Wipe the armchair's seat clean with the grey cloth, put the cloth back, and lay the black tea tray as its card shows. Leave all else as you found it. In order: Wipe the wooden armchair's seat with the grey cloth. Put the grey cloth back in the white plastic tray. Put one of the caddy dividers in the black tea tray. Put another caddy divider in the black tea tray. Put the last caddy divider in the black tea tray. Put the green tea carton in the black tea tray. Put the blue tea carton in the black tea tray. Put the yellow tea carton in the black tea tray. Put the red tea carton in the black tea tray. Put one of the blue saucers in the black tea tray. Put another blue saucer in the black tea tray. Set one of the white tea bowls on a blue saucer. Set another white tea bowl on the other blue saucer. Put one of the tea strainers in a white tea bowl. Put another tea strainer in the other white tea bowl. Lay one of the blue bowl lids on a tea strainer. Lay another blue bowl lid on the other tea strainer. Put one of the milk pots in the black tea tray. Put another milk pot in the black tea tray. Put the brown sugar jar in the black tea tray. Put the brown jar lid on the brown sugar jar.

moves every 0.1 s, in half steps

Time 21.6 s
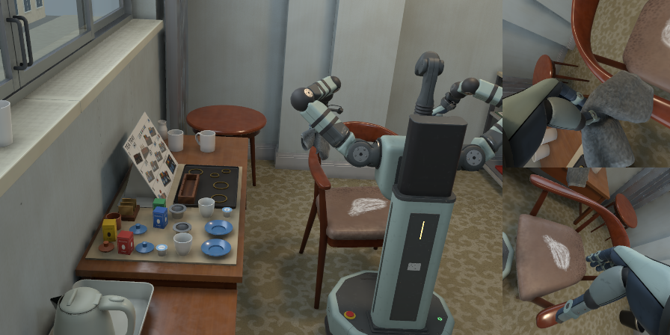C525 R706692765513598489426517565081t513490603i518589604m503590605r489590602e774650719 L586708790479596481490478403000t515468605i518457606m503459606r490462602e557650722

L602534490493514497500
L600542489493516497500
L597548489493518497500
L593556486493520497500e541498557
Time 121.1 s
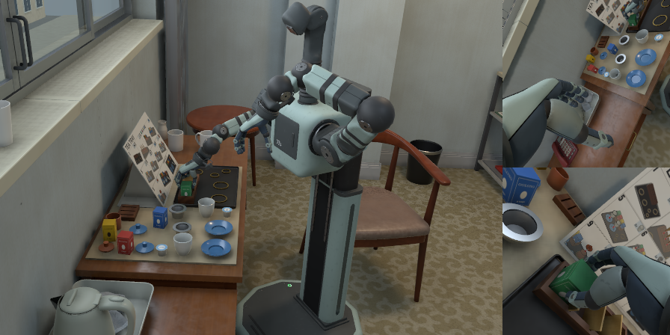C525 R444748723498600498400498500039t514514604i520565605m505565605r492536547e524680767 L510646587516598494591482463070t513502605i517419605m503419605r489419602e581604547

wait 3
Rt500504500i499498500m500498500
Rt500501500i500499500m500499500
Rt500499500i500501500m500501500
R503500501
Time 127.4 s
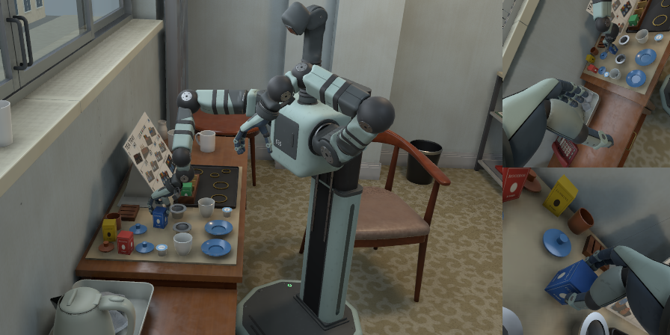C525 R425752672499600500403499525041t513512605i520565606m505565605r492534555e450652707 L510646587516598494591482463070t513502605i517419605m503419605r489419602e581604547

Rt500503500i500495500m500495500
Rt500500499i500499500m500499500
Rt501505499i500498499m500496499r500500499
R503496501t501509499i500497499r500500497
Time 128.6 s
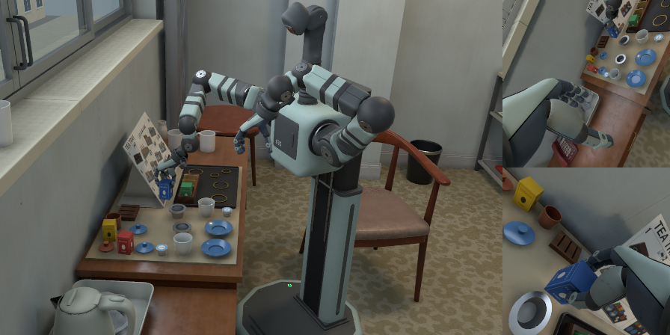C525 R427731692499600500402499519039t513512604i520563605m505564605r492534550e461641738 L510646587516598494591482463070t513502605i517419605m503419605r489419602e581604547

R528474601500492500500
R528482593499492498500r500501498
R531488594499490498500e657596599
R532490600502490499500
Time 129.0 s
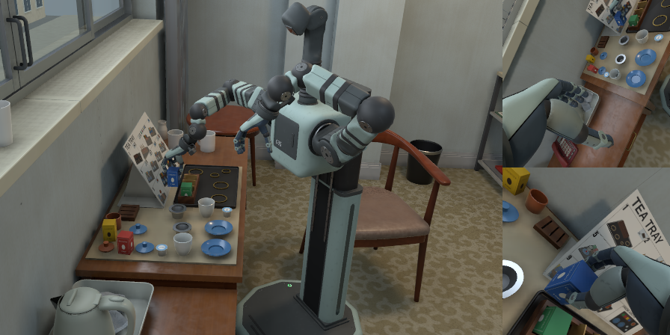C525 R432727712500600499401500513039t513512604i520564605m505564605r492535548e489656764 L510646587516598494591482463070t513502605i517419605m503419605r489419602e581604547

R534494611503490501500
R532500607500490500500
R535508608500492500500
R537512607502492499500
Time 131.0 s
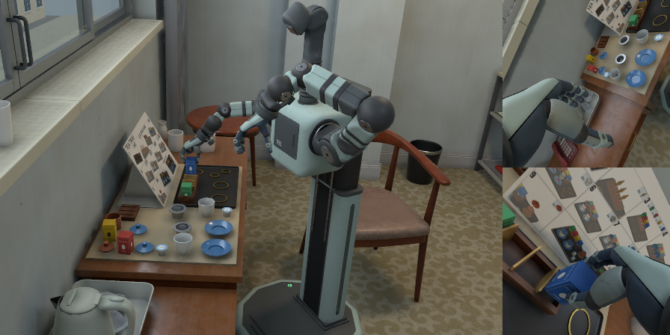C525 R445737762499600500400499502039t513512604i520564605m505564605r492535547e536673768 L510646587516598494591482463070t513502605i517419605m503419605r489419602e581604547

R502504499
hold
R502498499
hold
R503502501500498500500
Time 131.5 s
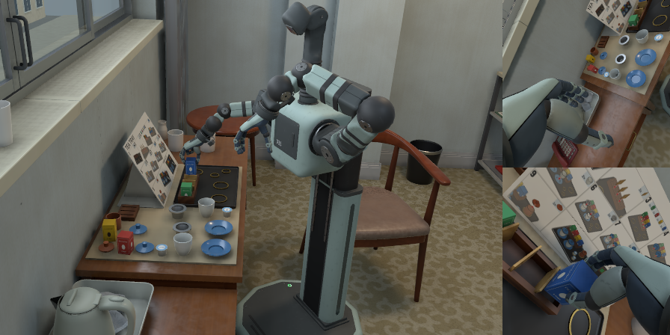C525 R445738762499600500400499502039t513512604i520564605m505564605r492535547e536673768 L510646587516598494591482463070t513502605i517419605m503419605r489419602e581604547

R503510501e497494502
R500518500500498500500e494486506
R500524500e493492504
R502530499e497504499
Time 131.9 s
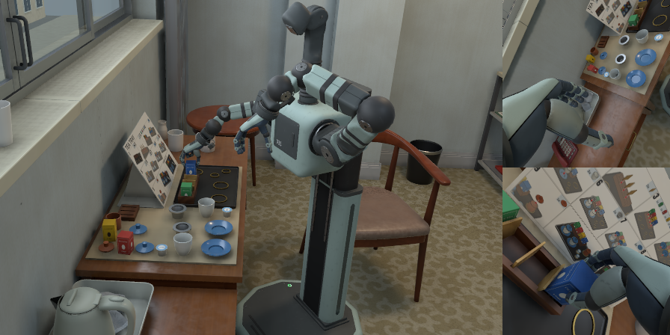C525 R445741762499600500400499501039t513512604i520564605m505564605r492535547e535671769 L510646587516598494591482463070t513502605i517419605m503419605r489419602e581604547

R502532499
R502530499
R502528499
R502518499
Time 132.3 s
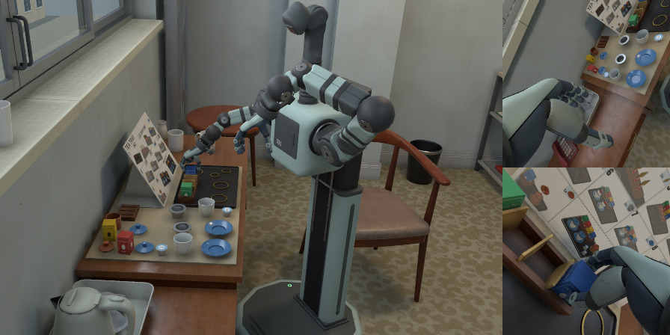C525 R445749762499600500400499501039t513512604i520564605m505564605r492535547e534674768 L510646587516598494591482463070t513502605i517419605m503419605r489419602e581604547

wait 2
Rt501508499r500501500
Rt500504500i500498500m500498500
Rt500499500i500501500m500501500r500499500
Rr500499500
Ri500501500m500501500
Rt500499500i500501500m500501500
Rt500498500i500502500m500502500
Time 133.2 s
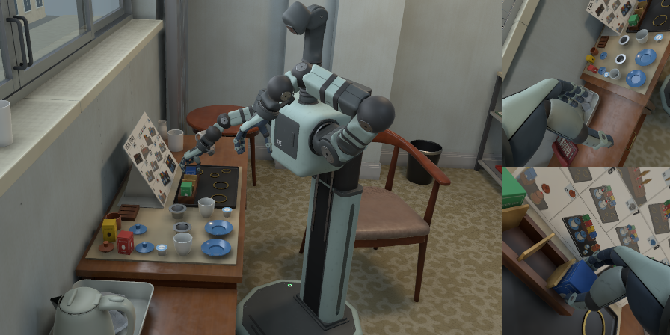C525 R445749762499600500400499501042t513511605i520565606m505565605r492535547e534674768 L510646587516598494591482463070t513502605i517419605m503419605r489419602e581604547

Rt500494500i500506500m500506500r500500501
Rt500493500i500508500m500508500r500499504
Rt500496500r500499505
Rr500499505
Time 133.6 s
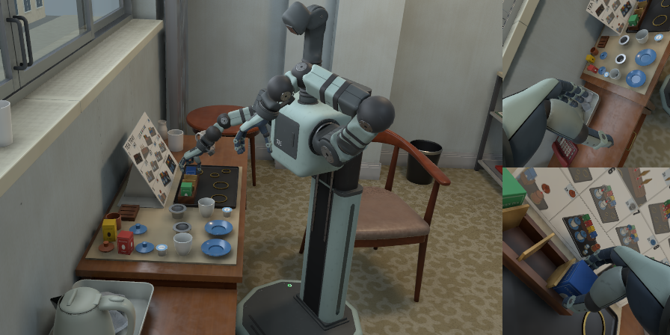C525 R445749762499600500400499501055t512505605i520572606m505572605r492534550e534674768 L510646587516598494591482463070t513502605i517419605m503419605r489419602e581604547

Rr500500505
hold
R502486499
R502466499
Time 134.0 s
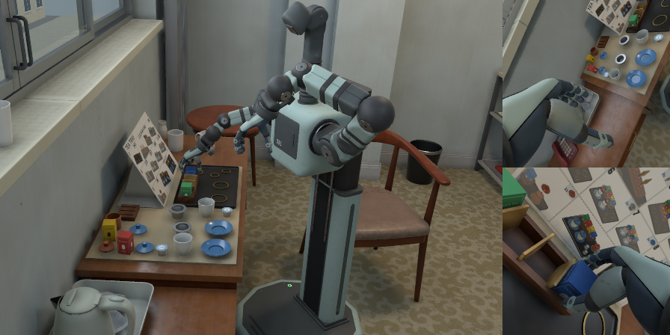C525 R445748762499600500400499501056t512505605i520573606m505574605r492534555e534674768 L510646587516598494591482463070t513502605i517419605m503419605r489419602e581604547

R503456501
R503456501
R502470499
hold
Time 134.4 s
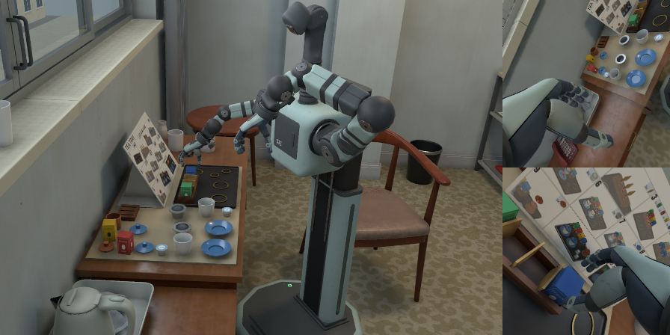C525 R445740762499600500400499501056t512505605i520573606m505574605r492534555e535670769 L510646587516598494591482463070t513502605i517419605m503419605r489419602e581604547

hold
R496492479i500501500e499508498
R489484457
R480478430
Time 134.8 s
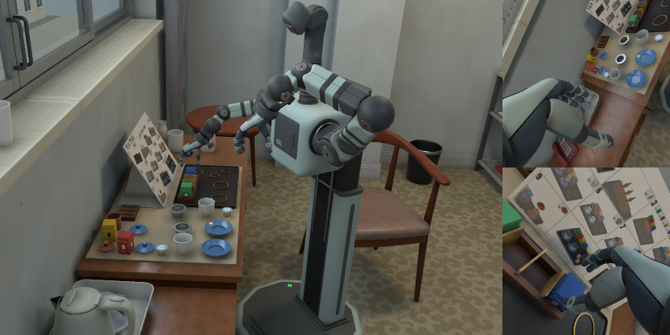C525 R444739758499600500400499501057t512505605i520574606m505574605r492534555e534670769 L510646587516598493591482463070t513502605i517419605m503419605r489419602e581604547

R473476413
R467478403501498502500
R464480402
R461484404500496500500
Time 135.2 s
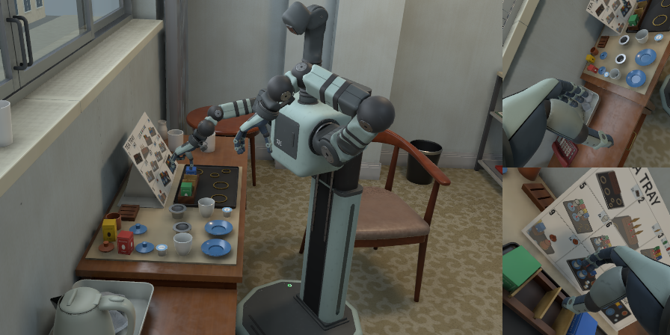C525 R437734738498600501400498500057t512505605i520574606m505574605r492534555e522669770 L510646587516598494591482463070t513502605i517419605m503419605r489419602e581604547

R459486405e397484494
R457488406500496500500
R455490406500496500500
R451494408500496500500
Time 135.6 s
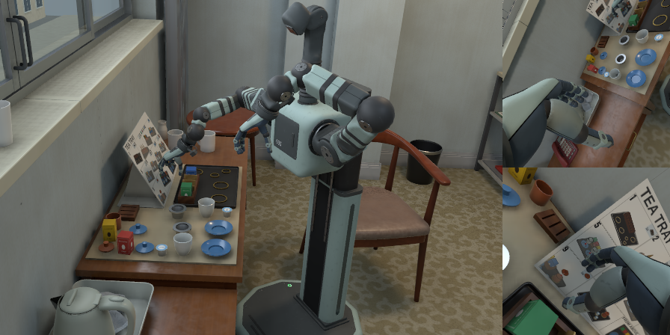C525 R428732718499600501400499497057t512505605i520574606m505574605r492534555e499663768 L510646587516598494591482463070t513502605i517419605m503419605r489419602e581604547

R450496409500496500500
R446498411
R445500409500496500500
R445502409500496500500
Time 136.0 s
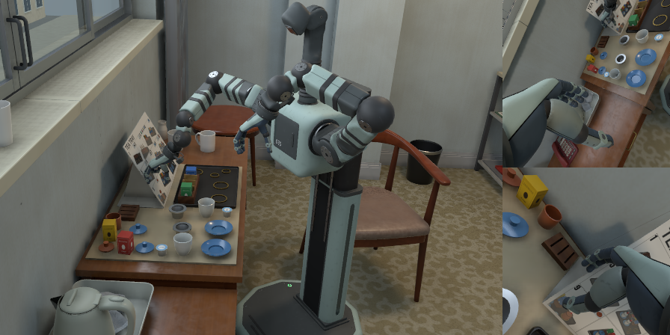C525 R418733702499600501400499495057t512505605i520574606m505574605r492534555e471644750 L509646587516598493591482463070t513502605i517419605m503419605r489419602e581604547

R445504409500496500500e419476395
R443508410500496500500e435492397
R443510413500494500500
R438510414
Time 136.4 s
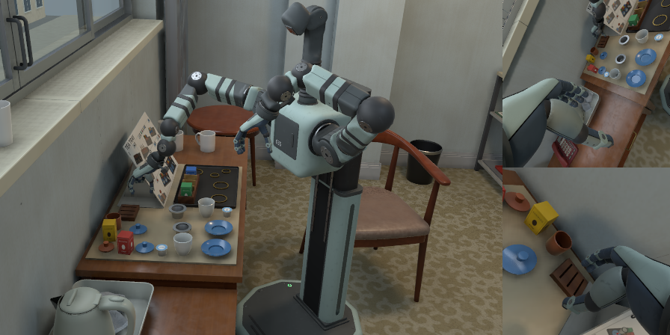C525 R405735680500600501400500491057t512505605i520574606m505574605r492534555e456641729 L510646587516598493591482463070t513502605i517419605m503419605r489419602e581604547

R438512414498496501500
R438516414498496501500
R439518418
R439518422501498502500
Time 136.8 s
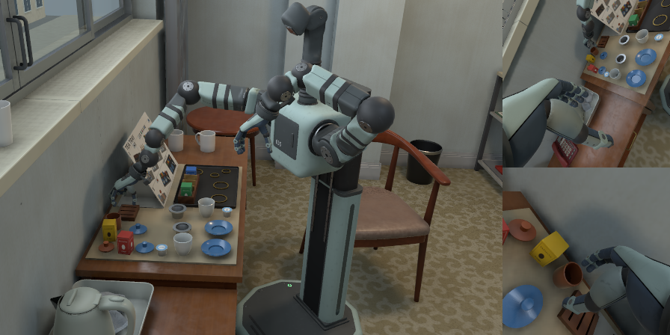C525 R392739662500600500401500489057t512505605i520574606m505574605r492534555e450645707 L510646587516598494591482463070t513502605i517419605m503419605r489419602e581604547

R442518428501498502500
R454514442
R467508459498498501500
R483502480
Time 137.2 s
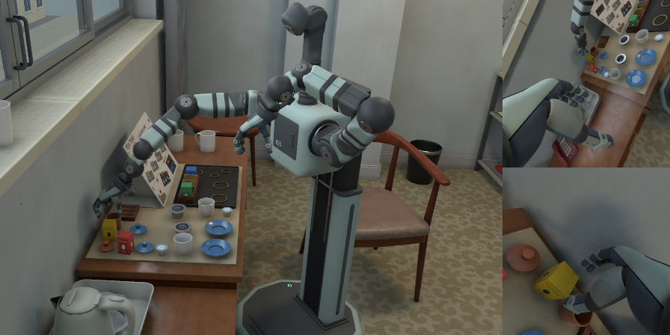C525 R382742649500600501401501488057t512505605i520574606m505574605r492534555e450653690 L510647587516598494591482463070t513502605i517419605m503419605r489419602e581604547

R495500496
hold
hold
hold
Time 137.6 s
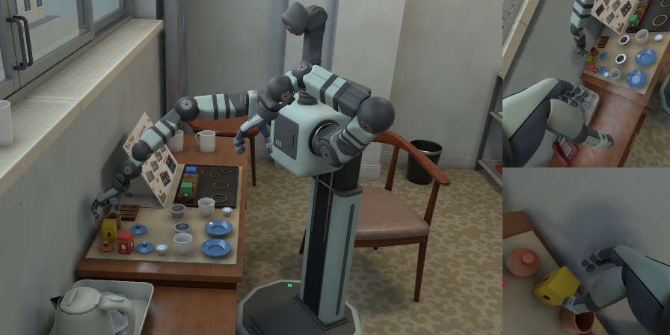C525 R381743648500600500401500487057t512505605i520574606m505574605r492534555e450654689 L510646587516598494591482463070t513502605i517419605m503419605r489419602e581604547

hold
hold
R502496503
hold
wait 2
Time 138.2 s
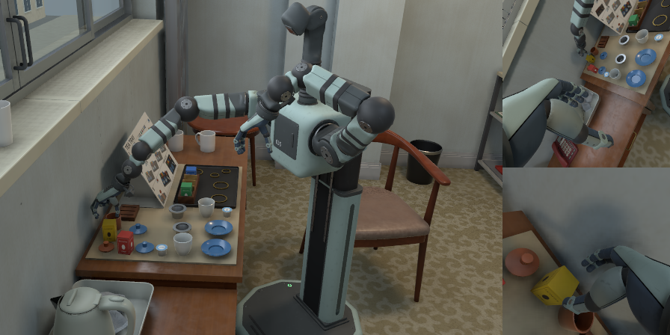C525 R381742649500600500401500487057t512505605i520574606m505574605r492534555e450653689 L510646587516598494591482463070t513502605i517419605m503419605r489419602e581604547

R507510496500504500500
R511520491499508498500
R511530491
R507532496
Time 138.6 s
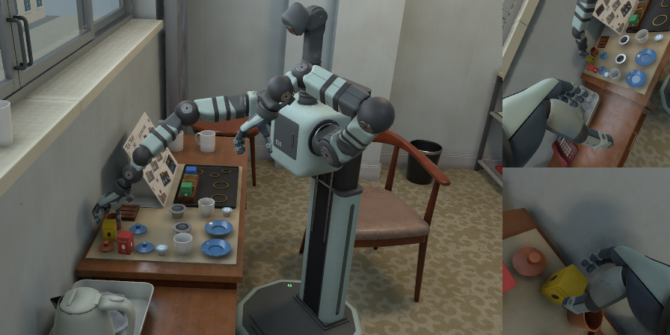C525 R383747647501600500400501491057t512505605i520574606m505574605r492534555e451656687 L510646587516598494591482463070t513502605i517419605m503419605r489419602e581604547

R503532501498502501500
R502526503
R503514501
R503504501
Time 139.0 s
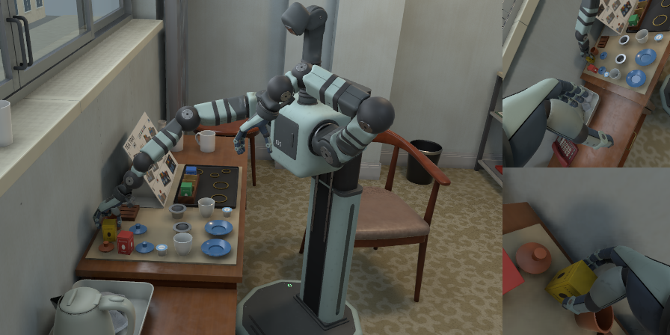C525 R383752647501600499400501492057t512505605i520574606m505574605r492534555e451661685 L510646587516598494591482463070t513502605i517419605m503419605r489419602e581604547

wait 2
Rt500502500i500499500m500498500
Rt500505500i500496500m500495500
Rt500508500i500492500m500491500
Rt500511500i500490500m500489500
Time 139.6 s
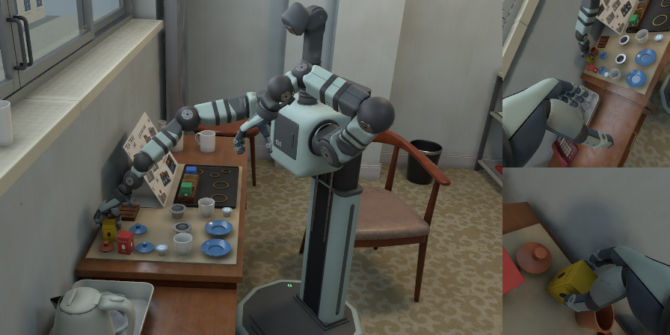C525 R383752647501600499400501492046t513510605i520569606m505567605r492534555e452661685 L510646587516598494591482463070t513502605i517419605m503419605r489419602e581604547

Rt500509500i500490500m500495500
Rt500499500i500495500m500498500
Rt500501499i500499499m500498499
Rt500506499i499498499m500496499r500500499
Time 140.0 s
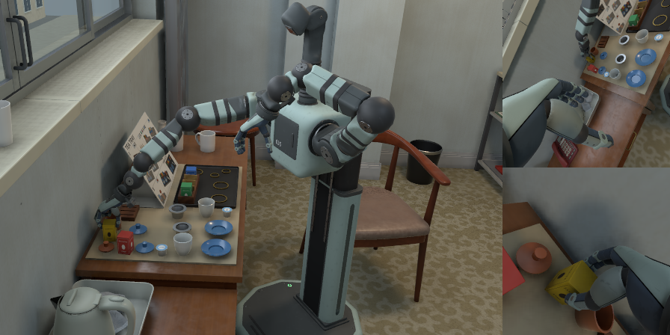C525 R383752647501600499400501492041t512511604i520564605m505564605r492534555e452661685 L510646587516598494591482463070t513502605i517419605m503419605r489419602e581604547

R501494502t501510499i499497499m500495499r500500497
R503478501m500496499
R504456502t501509499i500496500m500495499
R515432512r500500498e490448540
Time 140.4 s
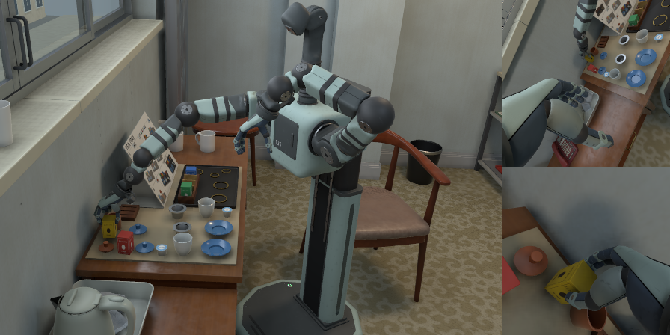C525 R383748647501600499400501492039t513513604i520564605m505564605r492534552e451657687 L510647587516598494591482463070t513502605i517419605m503419605r489419602e581604547

R529422524t500509499r500500498
R548426543r500500498
R564442561
R570456574r500500498
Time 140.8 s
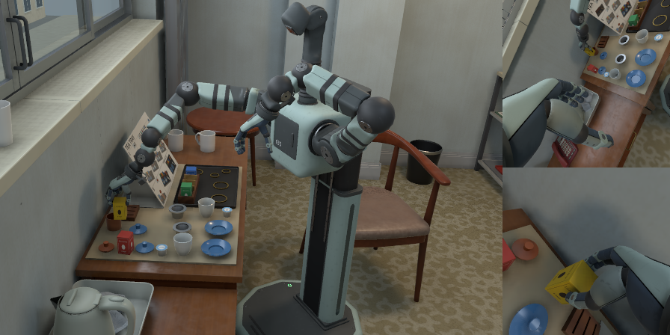C525 R393732657500600499400500492039t513513604i520564605m505564605r492534550e450643703 L510646587516598494591482463070t513502605i517419605m503419605r489419602e581604547

R571468578501502497500
R569476584
R569482587502502499500r500501498e532490600
R565484589500504500500
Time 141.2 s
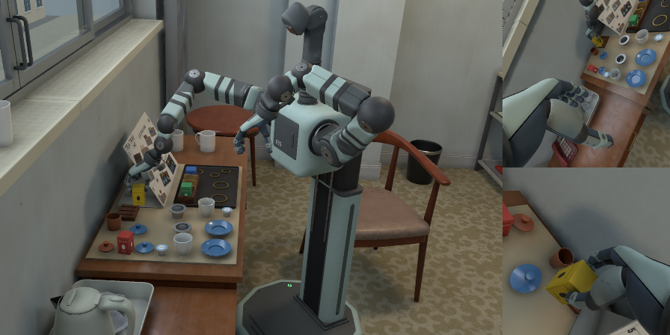C525 R407727675500600500400500493039t513513604i520564605m505564605r492535548e455637724 L510646587516598494591482463070t513502605i517419605m503419605r489419602e581604547

R562486591
R559488590500504500500
R559492593r500501499
R557494594502502499500
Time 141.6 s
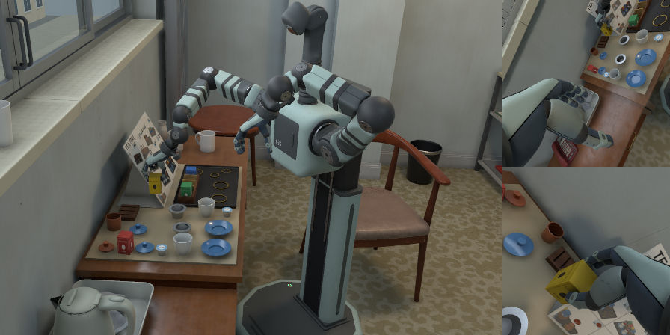C525 R419725695500600500400500496039t513513604i520564605m505564605r492536547e468640747 L510646587516598494591482463070t513502605i517419605m503419605r489419602e581604547

R556496592501504497500
R556498592
R553500592500502500500e636616570
R551504593500502500500e635604542
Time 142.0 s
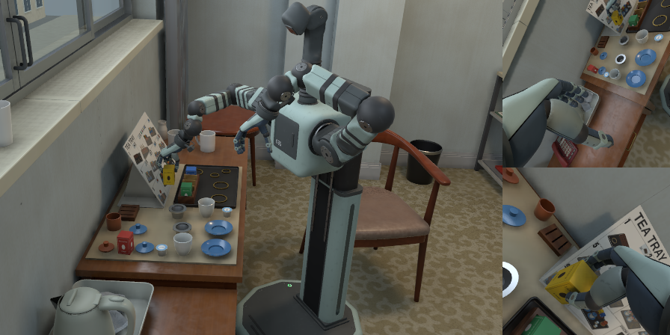C525 R428725712500600499400500497039t513513604i520564605m505564605r492536547e493661765 L510646587516598494591482463070t513502605i517419605m503419605r489419602e581604547

R552506597502504499500
R552508597500504500500
R551512596501504502500
R549518592
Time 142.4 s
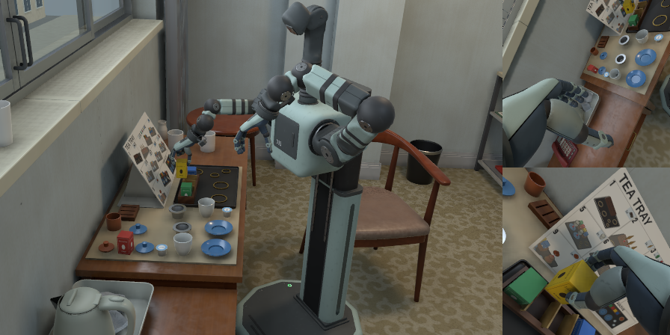C525 R439727735500600500400500500039t513513604i520564605m505564605r492536547e520675769 L510646587516598494591482463070t513502605i517419605m503419605r489419602e581604547

R544522585500502500500
R534526566
R522526543502502499500e539494499
R511516521e518490503
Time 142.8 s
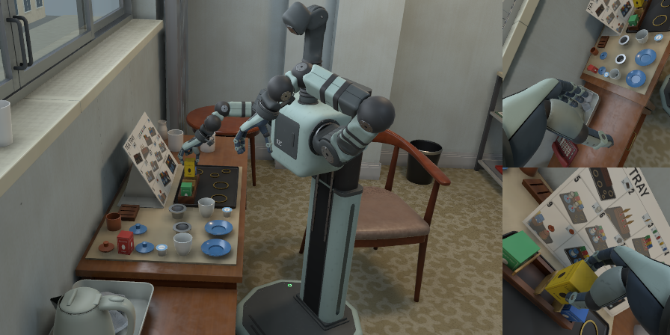C525 R445732747500600500400500501039t513513604i520564605m505564605r492536547e534677767 L510646587516598494591482463070t513502605i517419605m503419605r489419602e581604547

Re507494503
hold
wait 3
R501498497
R501498494
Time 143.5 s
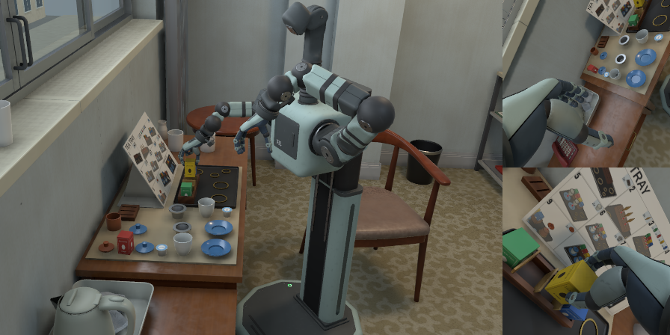C525 R445733748500600501400500502039t513513604i520564605m505564605r492536547e534676767 L510646587516598494591482463070t513502605i517419605m503419605r489419602e581604547

hold
hold
hold
R499504506498502501500e501496502
R495508508e500492504
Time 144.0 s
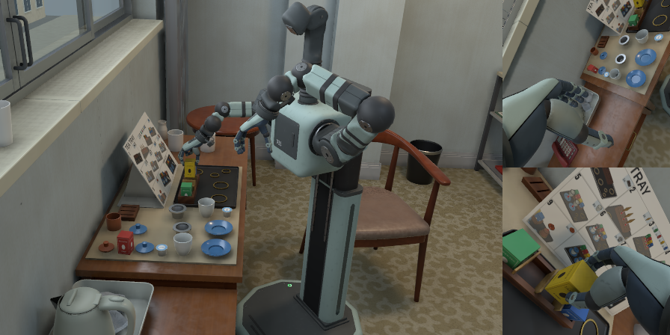C525 R445733748500600500400500502039t513513604i520564605m505564605r492536547e534676767 L510646587516598494591482463070t513502605i517419605m503419605r489419602e581604547

R497512507498502501500e498488504
R501514502e499490503
R503516501e501496502
R503516501
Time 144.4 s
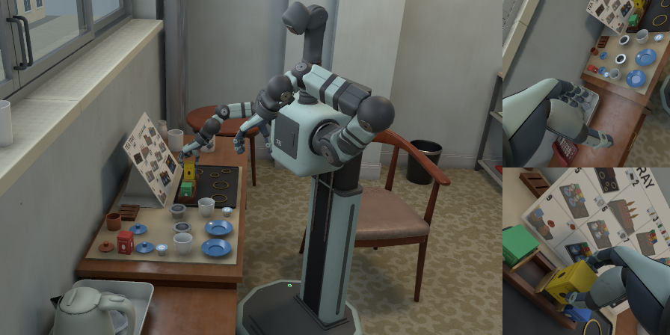C525 R445736748500600500400500503039t513513604i520564605m505564605r492536547e534674768 L510646587516598494591482463070t513502605i517419605m503419605r489419602e581604547

R502510499
hold
hold
hold
R503504501
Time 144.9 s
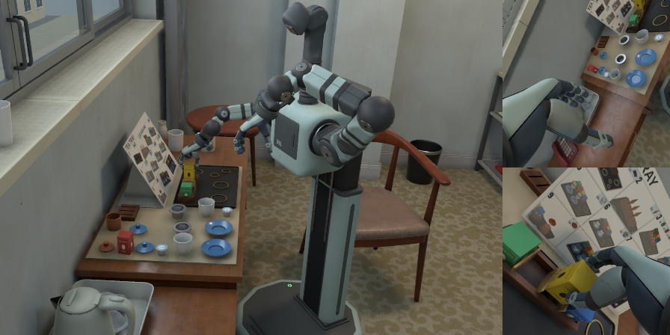C525 R444738748500600500400500503039t513513604i520564605m505564605r492536547e534675768 L510646587516598494591482463070t513502605i517419605m503419605r489419602e581604547

R501512502e498492504
R501522502e492486505
R503528501e493490504
R503530501e496506498
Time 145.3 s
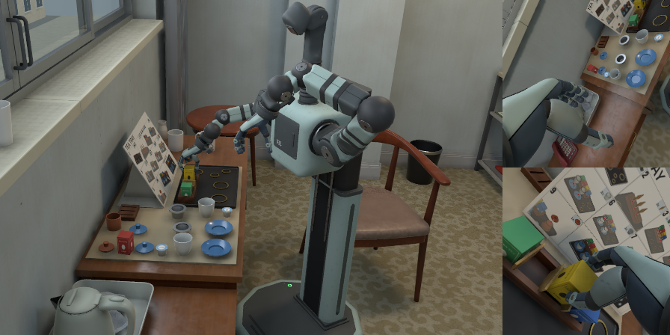C525 R444742749500600499400500503039t513513604i520564605m505564605r492536547e533673769 L510646587516598494591482463070t513502605i517419605m503419605r489419602e581604547

R502530499
R502528499
R503526501
R503516501
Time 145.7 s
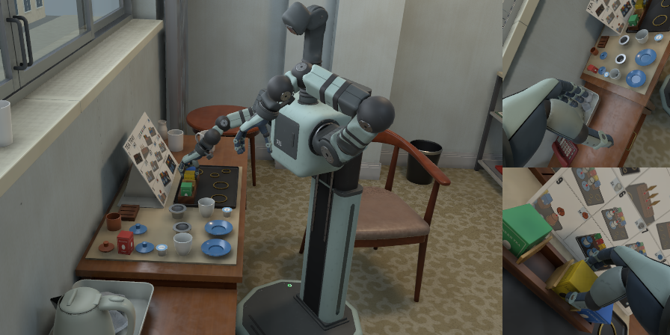C525 R445748749500600500400500503039t513513604i520564605m505564605r492536547e533676768 L510646587516598494591482463070t513502605i517419605m503419605r489419602e581604547

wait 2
Rt500506499m500496499
Rt500502500i500499500m500499500
Rt500499500i500501500m500501500
hold
Rt500499500i500501500m500501500
Rt500499500i500501500m500501500
Rt500497500i500503500m500503500
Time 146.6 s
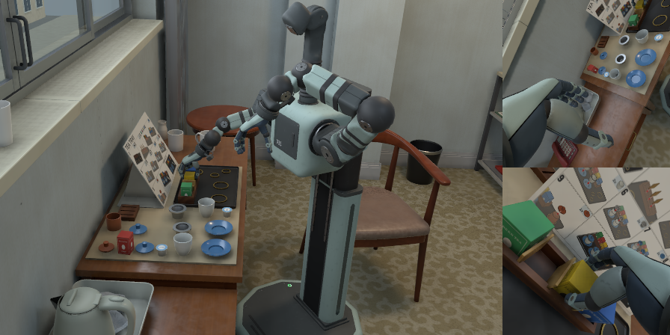C525 R445749749500600500400500503043t513510604i520566605m506566605r492536547e533676768 L510646587516598494591482463070t513502605i517419605m503419605r489419602e581604547

Rt500494500i500507500m500507500r500499502
Rt500494500i500508500m500507500r500499504
Rt500496500r500499504
Rr500499505
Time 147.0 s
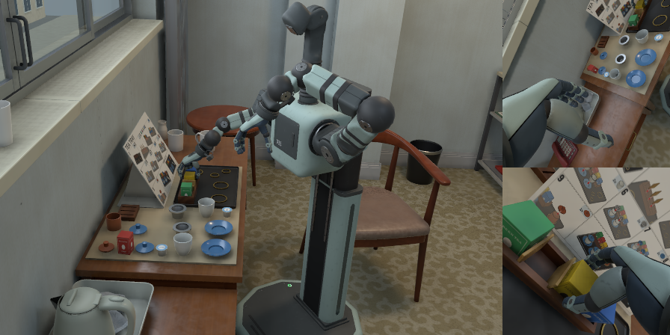C525 R445749749500600500400500503056t512505604i520573606m506573605r492535550e533676768 L510646587516598494591482463070t513502605i517419605m503419605r489419602e581604547

Rr500499505
R500496500
R500480500r500500503
R502464499
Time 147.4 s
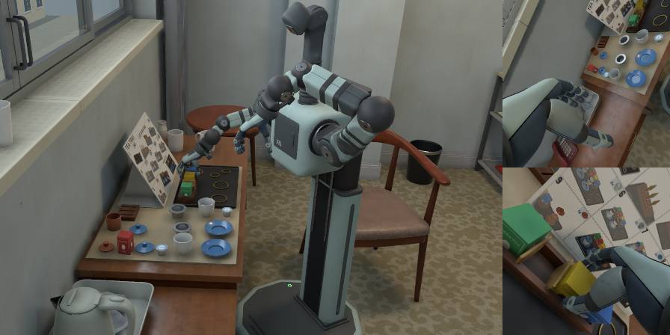C525 R444747749500600499400500503056t512505604i520574605m506573605r492534555e533675768 L510646587516598494591482463070t513502605i517419605m503419605r489419602e581604547

R502456499r500500501
R502460499e502488503
R502476499
hold
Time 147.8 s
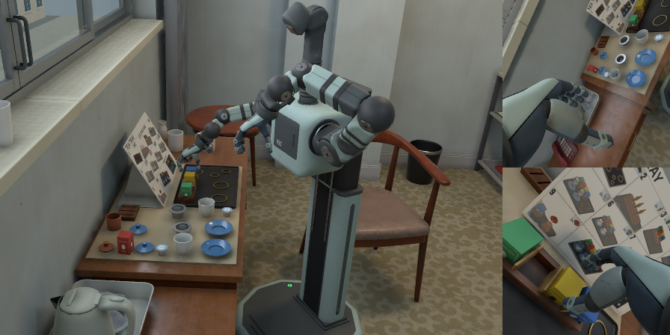C525 R444740748500600500400500503057t512504604i520574605m506573605r492534556e533672769 L510646587516598494591482463070t513502605i517419605m503419605r489419602e581604547

R503498501
hold
R501498497m500501500
R493498478502496499500
R484498456503490501500
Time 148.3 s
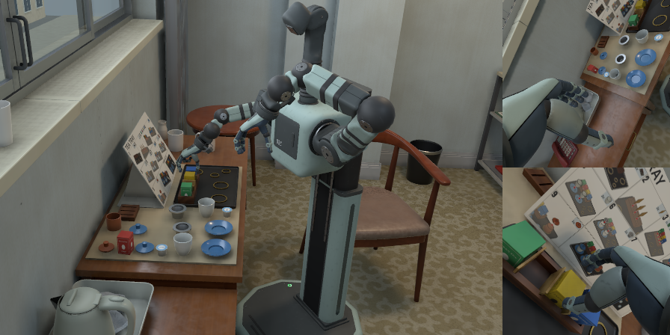C525 R443740746500600500400500501057t512504604i520574605m506574605r492534556e532672769 L510646587516598494591482463070t513502605i517419605m503419605r489419602e581604547

R474498429503482501500
R468498412504476500500
R462498403506472501500e417498500
R463500400506468501500
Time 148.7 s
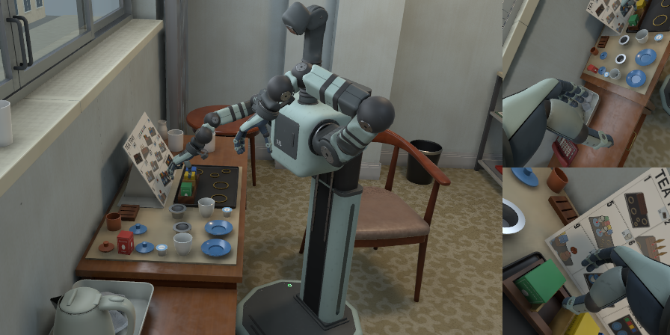C525 R437740730500600503401500486057t512504604i520574605m506574605r492534556e518672770 L510646587516598494591482463070t513502605i517419605m503419605r489419602e581604547

R463500400506466501500
R465498404506464501500
R470498415507468503500
R474498424505472504500
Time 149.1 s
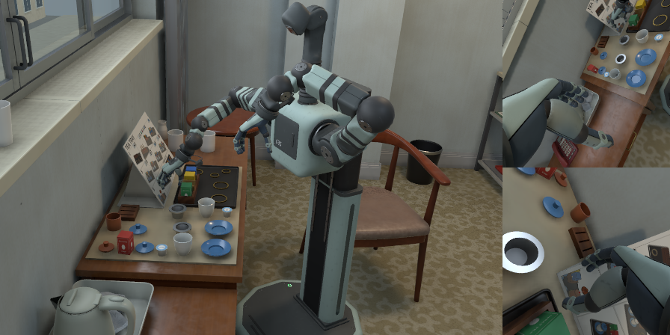C525 R429741708497600508408500460057t512504604i520574605m506574605r492534556e496664766 L509646587516598493591482463070t513502605i517419605m503419605r489419602e581604547

R474498433504474502500
R474498436504472502500e376394427
R472498430505470504500
R471500421505466504500
